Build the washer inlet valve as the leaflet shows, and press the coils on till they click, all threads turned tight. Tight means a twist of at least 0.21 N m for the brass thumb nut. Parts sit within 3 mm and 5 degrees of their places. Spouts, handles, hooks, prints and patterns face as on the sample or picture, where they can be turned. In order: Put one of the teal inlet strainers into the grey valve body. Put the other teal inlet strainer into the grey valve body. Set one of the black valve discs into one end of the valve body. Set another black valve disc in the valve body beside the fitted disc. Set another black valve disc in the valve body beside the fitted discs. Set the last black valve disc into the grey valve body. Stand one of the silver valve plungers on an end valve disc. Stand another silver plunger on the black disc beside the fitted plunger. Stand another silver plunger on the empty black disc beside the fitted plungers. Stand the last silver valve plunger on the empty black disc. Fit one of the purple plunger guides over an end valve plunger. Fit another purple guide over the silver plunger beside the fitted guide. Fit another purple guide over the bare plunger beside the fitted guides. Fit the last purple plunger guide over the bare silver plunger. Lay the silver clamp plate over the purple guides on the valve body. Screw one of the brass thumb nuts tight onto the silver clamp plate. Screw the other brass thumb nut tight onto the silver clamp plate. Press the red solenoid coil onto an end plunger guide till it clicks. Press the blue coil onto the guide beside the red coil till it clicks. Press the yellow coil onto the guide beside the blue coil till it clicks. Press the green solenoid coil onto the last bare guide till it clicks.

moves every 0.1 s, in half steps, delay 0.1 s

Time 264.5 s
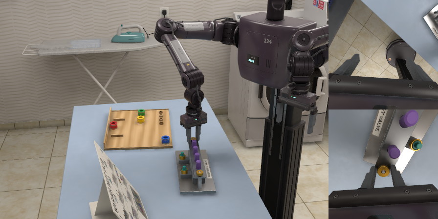C524 R525732672500600500424500435034e497621726 L605670580500600500433500574110e674581606

R502498504500418500500e500500498
R500498502500442500500
R500500502500474500500
hold
hold
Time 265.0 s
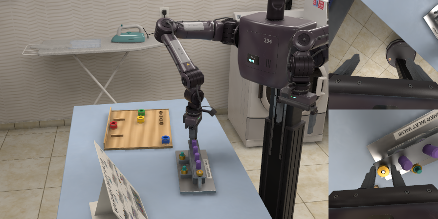C524 R525732672500600500468500405034e497620726 L605670580500600500433500574110e674580606

R500498504500500500482
hold
hold
R502500502
hold
hold
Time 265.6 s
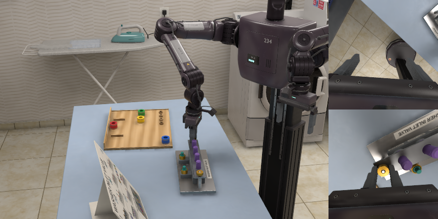C524 R525732672500600500468500405027e497620726 L605670580500600500433500574110e674580606

R502500502500518500500
R502500502500548500500
R502500502500574500500
R502500502500592500500
R502500502500604500500
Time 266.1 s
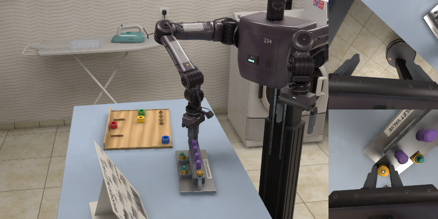C524 R525732672500600500425500433027e496624728 L605670580500600500433500574110e674580606

R502500502500606500500
R502500502500606500500
R502500502498606500500
R502500502498606500500e500518508
R502500502500606500500
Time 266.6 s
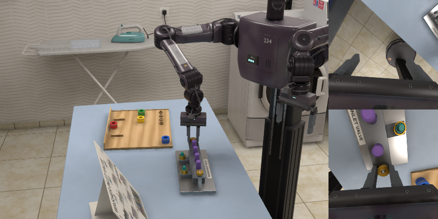C524 R525732672500600500404500528027e496630731 L605670580500600500433500574110e674581606

R502500502500606500500
R502500502500606500500
R502500502500608500500e502518502
R504500502500608500500
R502500502500608500500
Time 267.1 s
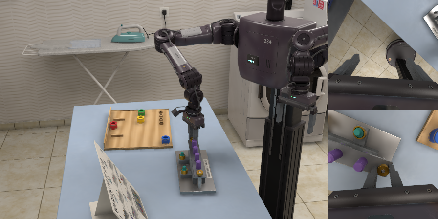C524 R525732672500600500472500596027e496635733 L605669580500600500433500574110e674581606

R502500502500606500500e502516502
R502500502500608500500e500498496
R502500502500608500500e500496494
R500500502500608500500
R500500504500608500500e500504502
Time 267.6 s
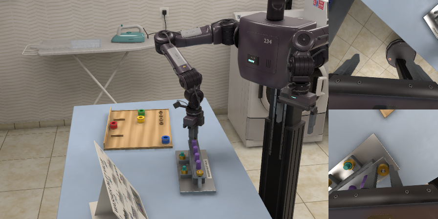C524 R525732672500600500565500576026e496637734 L605670580500600500433500574110e674581606

R500500504500610500500e500492494
R502500504500610500500
R502500502500602500500
R502500504500588500500e500496494
R502500504500562500500
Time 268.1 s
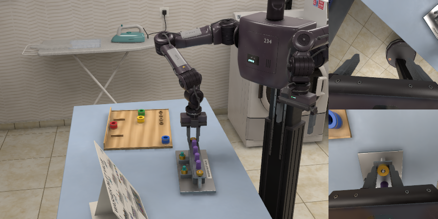C524 R525732672500600500600500491028e496637734 L605670580500600500433500574110e674581606

R502500502500530500500e498492496
R502500502
hold
hold
R502500502500522500500
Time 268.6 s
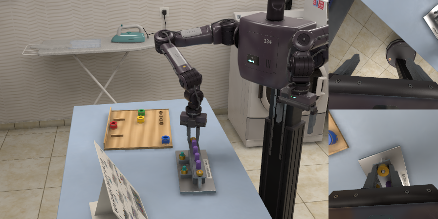C524 R525732672500600500598500479026e496635733 L605669580500600500433500574110e674581606

R502500502500540500500
R502500502500532500500
hold
hold
R502500502498502500510
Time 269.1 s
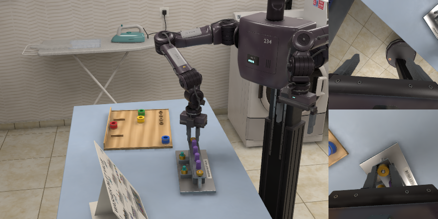C524 R525732672500600500592500461027e496637733 L605669580500600500433500574110e674581606

R502500502498502500507
hold
hold
R500496502
R500482502
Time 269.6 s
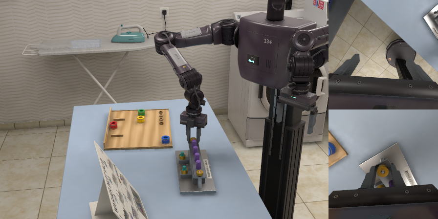C524 R525732672500600500592500460034e496637734 L605670580500600500433500574110e674581606

R494468506500502500516e498474502
R475468523500506500500e497470524
R450474537498510500500e497476554
R431486554498514500500
R416492563498520502500
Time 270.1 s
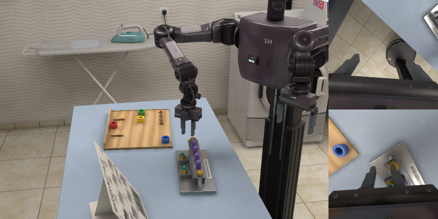C524 R515725679500600499589500454046e495631746 L606670580500600500433500574110e674581606

R412498565498524502500
R410502563496526502500
R412504563496528504500
R412504565498528504500
R414506563498528504500e517496547
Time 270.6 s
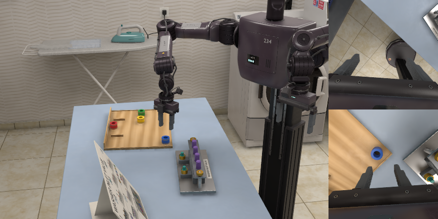C524 R490726696497600496574500433050e500630767 L605669580500600500433500574110e674581606

R414508563498530504500e516496539
R412508563498530504500e514496533
R412510563498528504500e513500525
R414510563498528504500e507502514
R414512563498530504500e504502506
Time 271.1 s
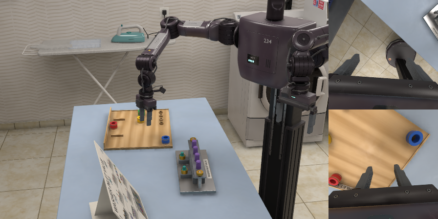C524 R466729714493600495553500415050e504630776 L605669580500600500433500574110e674581606

R412512563498528506500
R414514563498526506500
R414514561500526504500
R416516561500524504500
R420518557500520504500
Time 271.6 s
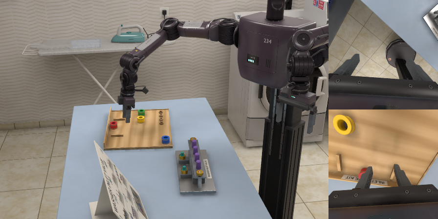C524 R441734731488599496529500404050e503632774 L605669580500600500433500574110e674581606

R429520554500516504500
R448520539500510504500
R468518526e486510465
R487508511
hold
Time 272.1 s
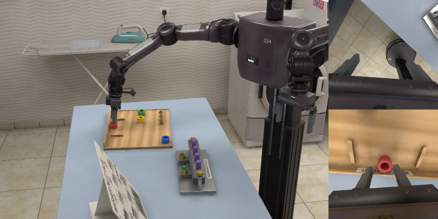C524 R428739740487599497522500402050e500635766 L605669580500600500433500574110e674581606

hold
hold
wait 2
R504498498
hold
hold
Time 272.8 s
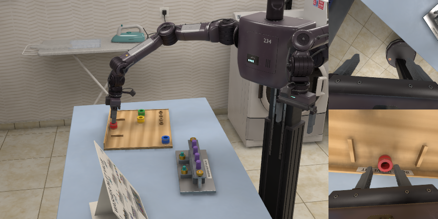C524 R428739740486599497522500402050e500635766 L605669580500600500433500574110e674581606

R504496500
hold
R504500498
R504504494
R502512492
R502522496
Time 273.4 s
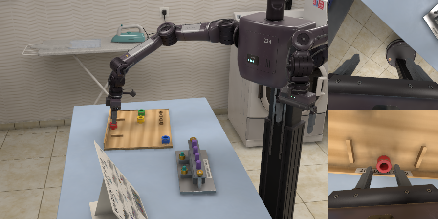C524 R428740739486599497522500402050e500636765 L605669580500600500433500574110e674581606

R502528498
R504526500
R504516500
hold
R504498502
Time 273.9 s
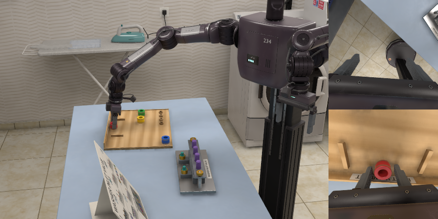C524 R428746739486599497522500402050e499639763 L605669580500600500433500574110e674581606

R502498500500500500477
R502498500
hold
hold
hold
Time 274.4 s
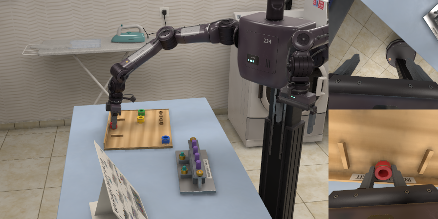C524 R428746739486599497522500402036e499639763 L605669580500600500433500574110e674581606

hold
R504494500
R504482498
R508468494
R524460475500498500500
R541460454500494500500
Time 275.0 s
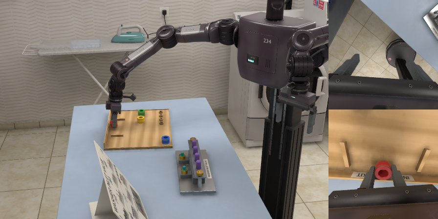C524 R429742738486599497522500402036e500636766 L605669580500600500433500574110e674581606

R554464437500492500500
R562466428500490500500
R565470422500490500500e498486500
R565474422500490500500e495486490
R567476422500488500500
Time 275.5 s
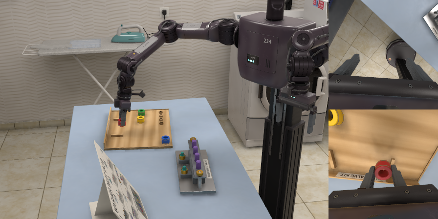C524 R444733719486599496530500405036e501632770 L605670580500600500433500574110e674581606

R567476422500486498500
R567478422500486498500
R567478422498486500500
R567480422498486500500
R567482422500486500500e485494451
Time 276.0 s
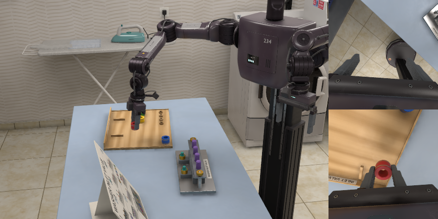C524 R462728697487599494542500409036e498631764 L605669580500600500433500574110e674581606

R567482422500486500500e485492445
R565482422500486500500e487498443
R565484422500486500500e490502439
R567484424500486500500e490498431
R567484424500486500500
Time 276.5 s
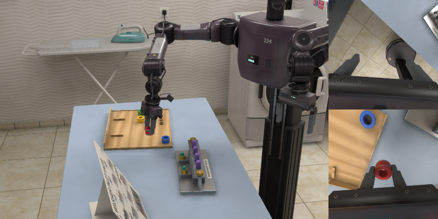C524 R480723675488599492554500416036e495630748 L605669580500600500433500574110e674581606

R567484424500486500500
R567482420498486498500
R567488424500486498500
R565488422500486500500e513496415
R565488424500486500500e517492415
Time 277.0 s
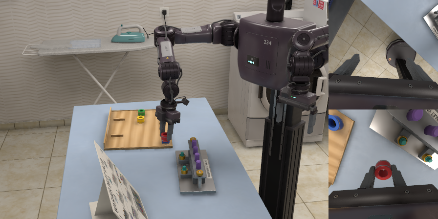C524 R498720653490599491565500424036e496630727 L605669580500600500433500574110e674580606

R565490422498488500500
R565492424500488500500
R567488422498488500500
R567494426498490500500
R560498429500490500500
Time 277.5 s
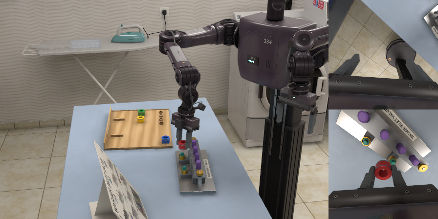C524 R516717631491599490574500432036e505630704 L605670580500600500433500574110e674581607

R554502435500492500500e548498427
R541508454
R524512475
R510508493
hold
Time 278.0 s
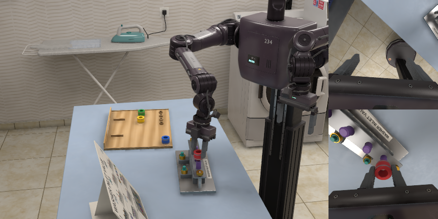C524 R528720617491599490576500435036e513631692 L606670580500600500433500574110e674581606

R500498504
hold
hold
hold
R500498504
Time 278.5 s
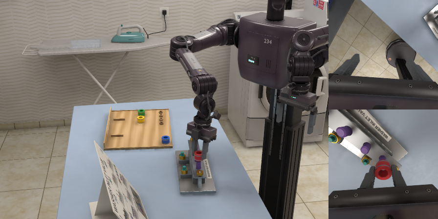C524 R528720617491599490576500435036e513631692 L605670580500600500433500574110e674581606

R498498506
hold
hold
hold
hold
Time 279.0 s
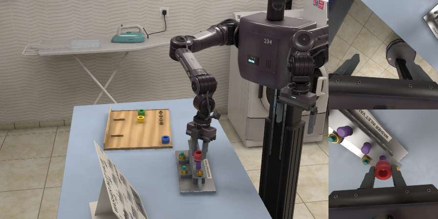C524 R527720617491599489576500435036e513631692 L605670580500600500433500574110e674581606

R500504504
R500512504
R500518504
R500520504
R500524504
R502524504
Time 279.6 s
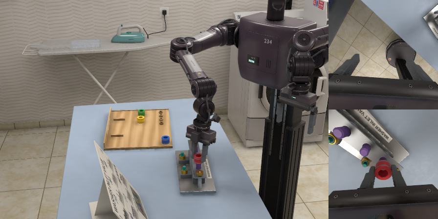C524 R527725617491599490576500435036e513634692 L605670580500600500433500574110e674581606

R502522504
R500522504
R500522502
R498520500
R498526500
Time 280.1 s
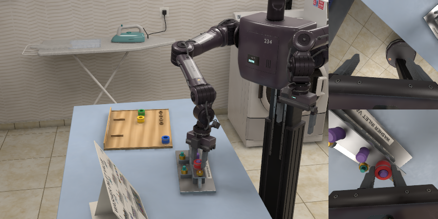C524 R527730617491599489576500435036e515637691 L606669580500600500433500574110e674581606

R496534500
hold
R496534500
hold
hold
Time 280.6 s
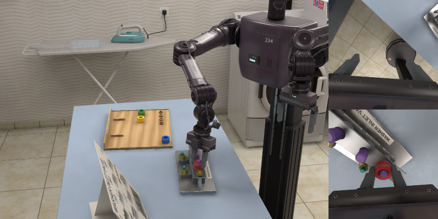C524 R527730617491599489576500435036e515638691 L606669581500600500433500574110e673580606

R498524500
R498514502
R500504502
R502496504
hold
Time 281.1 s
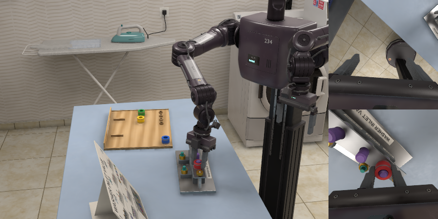C524 R527730617491599489576500435036e514638692 L605670580500600500433500574110e674581606

hold
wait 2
R502496502500500500510
R502496502500500500509
hold
hold
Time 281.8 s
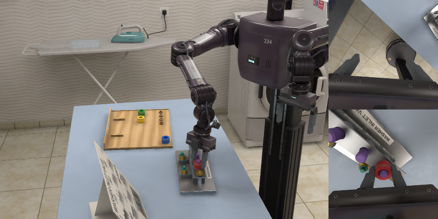C524 R527730617491599489576500435036e514638692 L605669580500600500433500574110e674581606

hold
hold
R500496506
R498484506
R498470504e498480500
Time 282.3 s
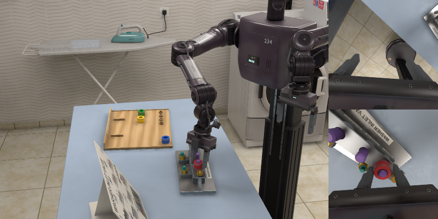C524 R527729617491599489576500435045e514637692 L606670580500600500433500574110e674581606

R497460510
R495460520500500500505
R483470545500500498500
R474484573502500498500
R465496588504500498500
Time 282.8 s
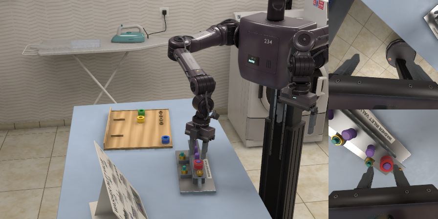C524 R525720624491599490576500435045e507632701 L606670580500600500433500574110e674581606

R462504594504500496500e459498576
R464510596504500496500e463494580
R464512596504500496500
R464514594504500496500
R464516594504500496500
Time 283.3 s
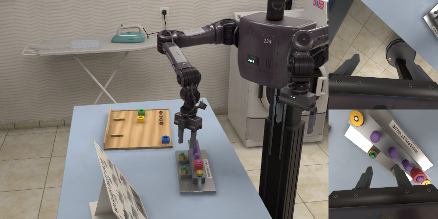C524 R514722649494600493576500435050e497632724 L605670580500600500433500574110e674581606

R464518594504500496500
R464520594504500496500
R464522594504500496500e497500576
R464522592504500496500e502496572
R464524592504500498500e506498572
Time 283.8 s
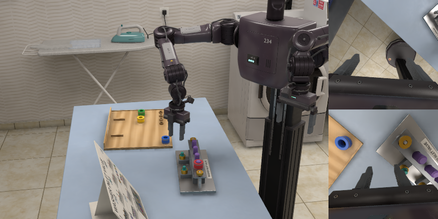C524 R504728675498600497576499435050e495632747 L605669580500600500433500574110e674581606

R467528590504500498500
R467530584504500498500
R472532572502500498500
R481530553
R490524531
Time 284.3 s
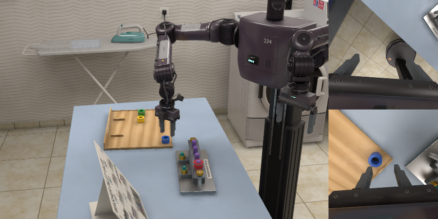C524 R495736697500600500576500436050e499633764 L605669580500600500433500574110e674581606

R495512512
hold
hold
hold
hold
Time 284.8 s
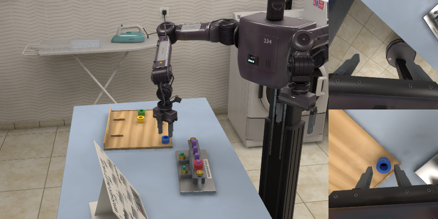C524 R494739699500600500576500436050e499634764 L605669580500600500433500574110e674581606

hold
R502506500
R502516500
R502522500
R502526500
R502526500
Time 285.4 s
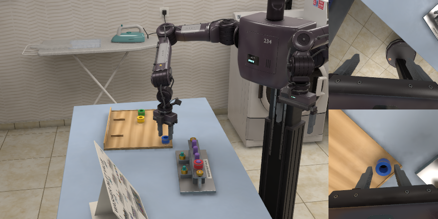C524 R494744699500600500577500436050e499636763 L605669580500600500433500574110e674581606

R500520502500500500500
R502510502
hold
hold
R502498500500500500477
hold
